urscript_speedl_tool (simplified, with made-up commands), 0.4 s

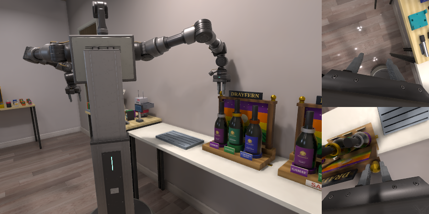R 403 175 1318, 0 100 0, -56 0 83, 26. L -728 234 1635, -5 94 34, 99 0 12, 66. Base. Camera 542, -1 19 98, 100 4 0

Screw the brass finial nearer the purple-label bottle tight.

right: speedl(in_tool([0.001, 0.000, 0.001, 0.00, 0.02, 1.51]), a=5)
right: rq_move(213)
left: speedl(in_tool([0.000, 0.000, 0.000, 0.00, 0.00, 0.00]), a=5)
left: rq_move(102)
set_base([0.000, 0.000, 0.000])
